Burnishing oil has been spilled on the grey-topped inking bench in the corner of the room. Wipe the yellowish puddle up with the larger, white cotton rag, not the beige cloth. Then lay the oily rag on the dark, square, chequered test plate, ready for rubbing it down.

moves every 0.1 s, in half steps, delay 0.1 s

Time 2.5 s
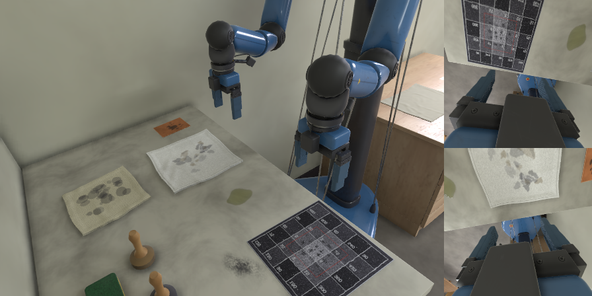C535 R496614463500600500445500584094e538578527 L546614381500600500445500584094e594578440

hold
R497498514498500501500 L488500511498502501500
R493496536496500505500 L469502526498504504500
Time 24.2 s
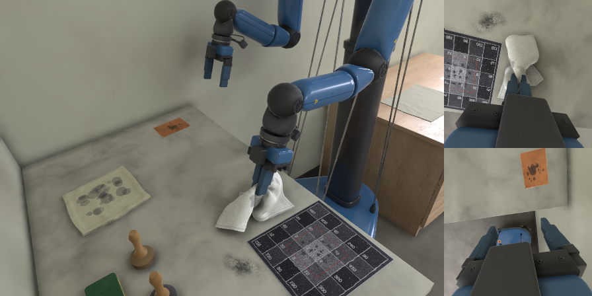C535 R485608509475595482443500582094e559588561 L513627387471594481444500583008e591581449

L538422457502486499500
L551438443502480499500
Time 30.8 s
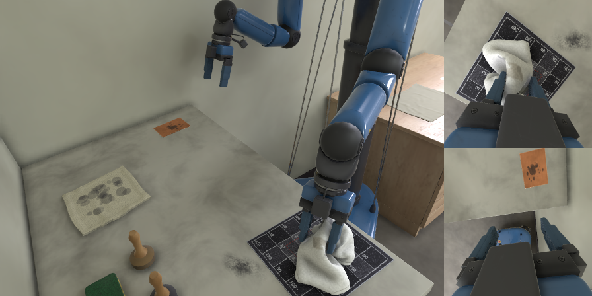C535 R485608509475595482443500582094e559588561 L541640354481594472417500556050e596578437

hold
hold
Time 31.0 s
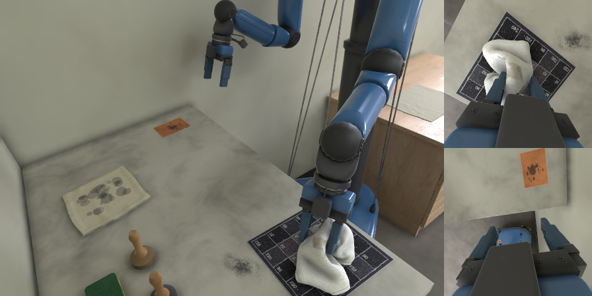C535 R485608509475595482443500582094e559588561 L541640354481594472417500556050e596578437

hold
hold
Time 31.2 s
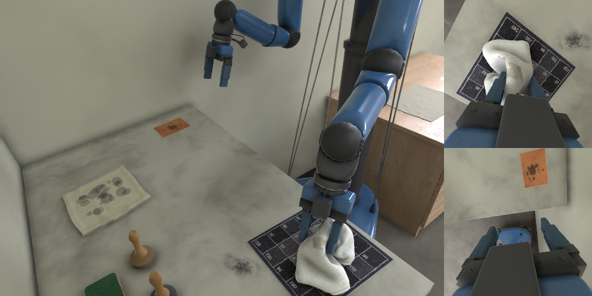C535 R485608509475595482443500582094e559588561 L541640354481594472417500556050e596578437

hold
hold
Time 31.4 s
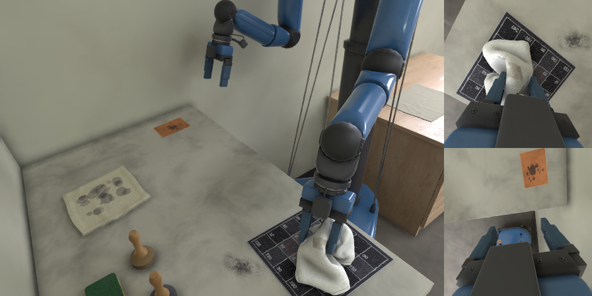C535 R485608509475595482443500582094e559588561 L541640354481594472417500556050e596578437

hold
hold
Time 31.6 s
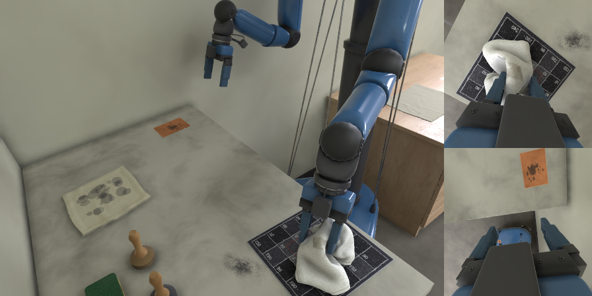C535 R485608509475595482443500582094e559588561 L541640354481594472417500556050e596578437

hold
hold
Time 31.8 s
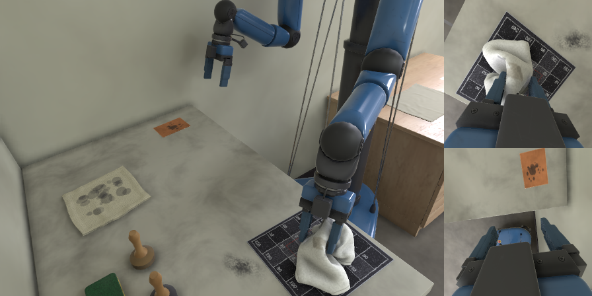C535 R485608509475595482443500582094e559588561 L541640354481594472417500556050e596578437

hold
hold
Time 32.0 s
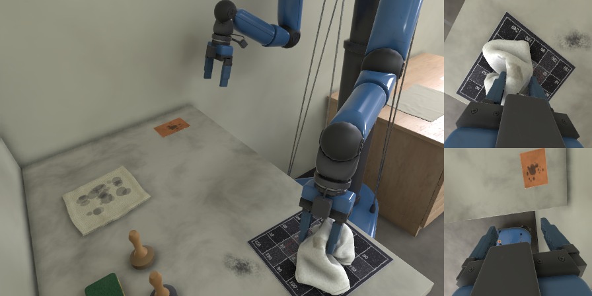C535 R485608509475595482443500582094e559588561 L541640354481594472417500556050e596578437

hold
hold
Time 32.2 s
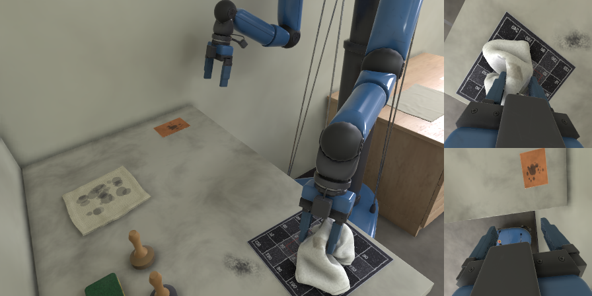C535 R485608509475595482443500582094e559588561 L541640354481594472417500556050e596578437

L501496502
L503476505
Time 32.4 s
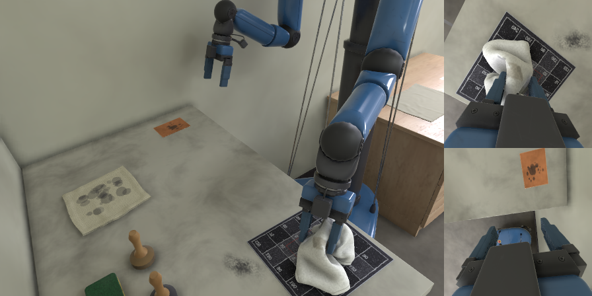C535 R485608509475595482443500582094e559588561 L541639354481594472417500556050e596578437

L506452508500500500503
L509436513
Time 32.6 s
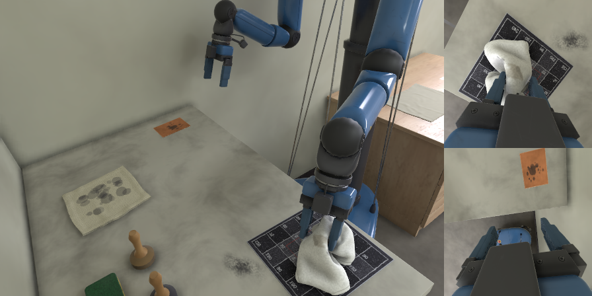C535 R485608509475595482443500582094e559588561 L541636355481594472417500556050e597578438

L512428518500500500514
L517426525
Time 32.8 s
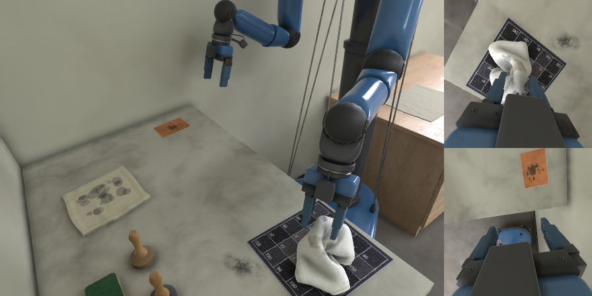C535 R485608509475595482443500582094e559588561 L542628356481594472417500556054e598579439

L522426531500500500522
L526426538
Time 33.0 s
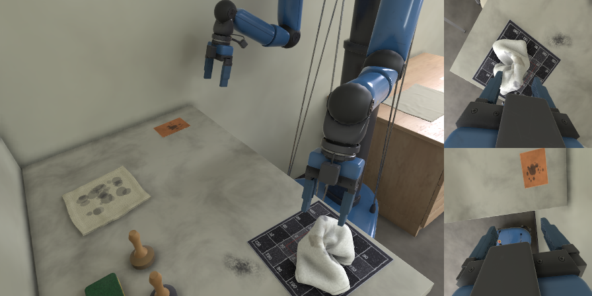C535 R485608509475595482443500582094e559588561 L544620359481594471417500556071e599580441

L528430541502500499515
L525444536
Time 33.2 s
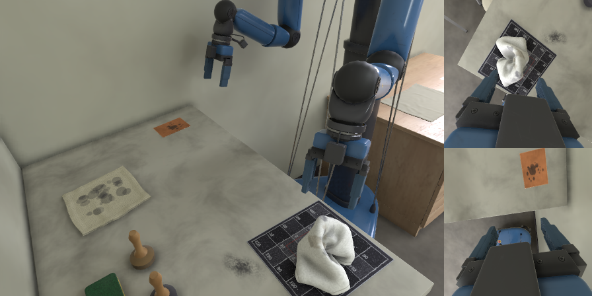C535 R485608509475595482443500582094e559588561 L547612364481594471417500556091e601581443

L518460526
L510478515
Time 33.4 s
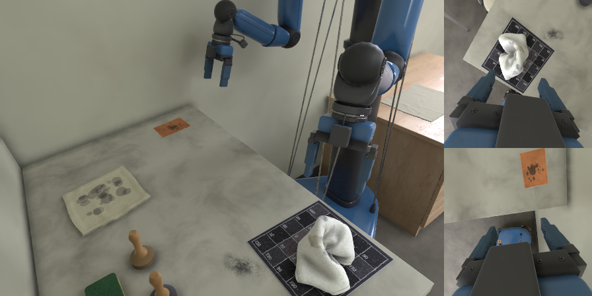C535 R485608509475595482443500582094e559588561 L550606368481594471417500556093e602582445

hold
hold
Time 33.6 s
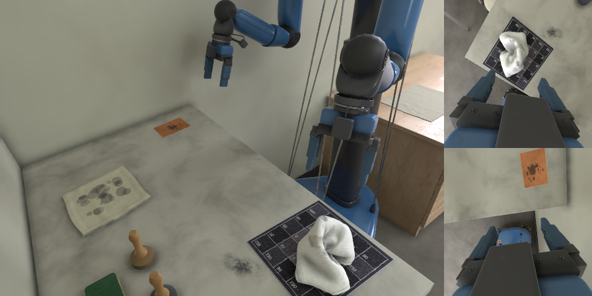C535 R485608509475595482443500582094e559588561 L551604369481594472417500556093e602583446

hold
hold
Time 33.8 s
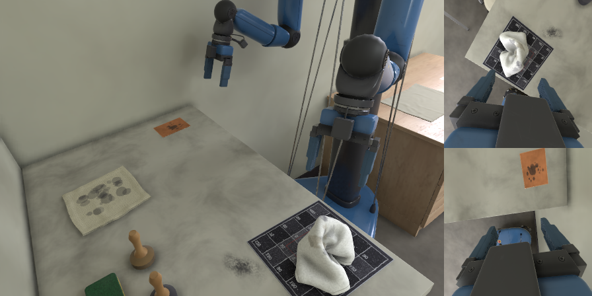C535 R485608509475595482443500582094e559588561 L550605369481594472417500556093e602583446

hold
hold
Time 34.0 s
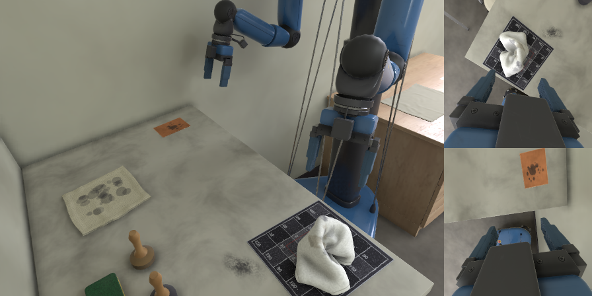C535 R485608509475595482443500582094e559588561 L550605369481594472417500556093e602582446

hold
hold
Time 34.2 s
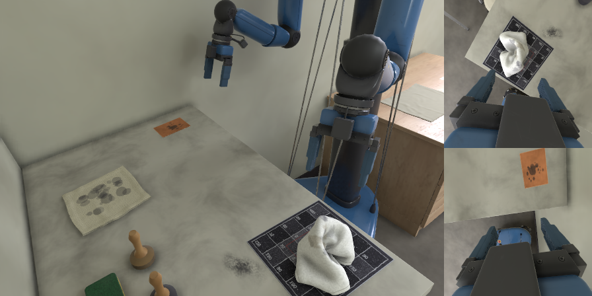C535 R485608509475595482443500582094e559588561 L550605369481594472417500556093e602582446

hold
hold
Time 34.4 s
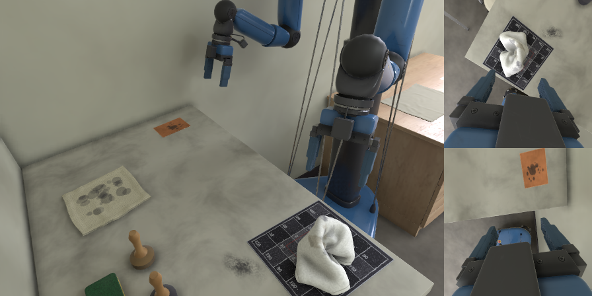C535 R485608509475595482443500582094e559588561 L550605369481594472417500556093e602582446

hold
hold
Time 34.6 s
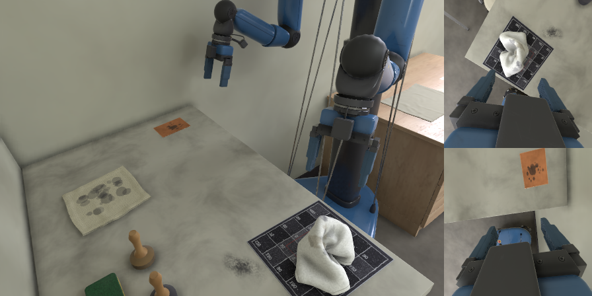C535 R485608509475595482443500582094e559588561 L550605369481594472417500556093e602582446

hold
hold
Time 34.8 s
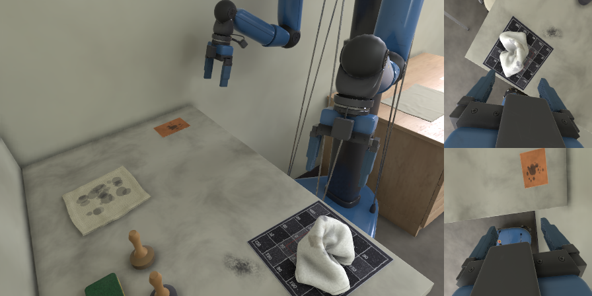C535 R485608509475595482443500582094e559588561 L550605369481594472417500556093e602582446

hold
hold
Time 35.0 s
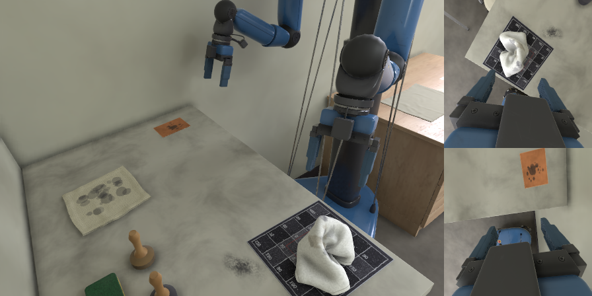C535 R485608509475595482443500582094e559588561 L550605369481594472417500556093e602582446

done
